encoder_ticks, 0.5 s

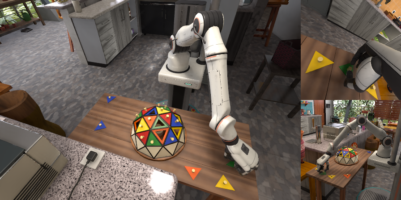R joints -32 49 92 63 30 -112, 570 443 14, -1 1 -100, 27 96 1, 11, tips 24 43 155, 25 90 157, 9 62 105, -14 57 94, -30 55 84. Torso joints 541. Base. Camera 1008 185 789, -65 -29 -70, -36 93 -4
1688,2610,3095,2763,2393,772,11,24,43,155,25,90,157,9,62,105,-14,57,94,-30,55,84,541,0,0,2048

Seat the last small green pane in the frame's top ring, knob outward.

1688,2618,3093,2778,2390,757,1,24,50,155,26,81,157,9,62,105,-14,57,94,-30,55,84,541,0,0,2048
